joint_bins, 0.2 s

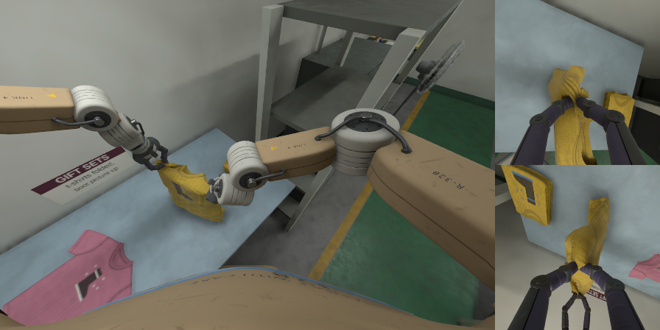R joints 80 -12 -104 89 -55 -42 25, 379 121 316, 48 39 -79, -84 47 -28, 0, tips 0 -6 147, 0 10 148. L joints 101 40 -122 94 -54 -10 -64, 489 330 316, 32 2 -95, 84 -46 27, 0, tips 0 5 146, 0 -11 148. Torso joints 751. Base. Head 0 52. Camera 91 3 813, 61 0 -79, 0 -100 0

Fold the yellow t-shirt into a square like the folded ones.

128 128 128 128 128 128 128 0 128 128 128 128 128 128 128 128 128 128 128 128 128 1 128 128 128 128 128 128 128 128 128 128 128 128
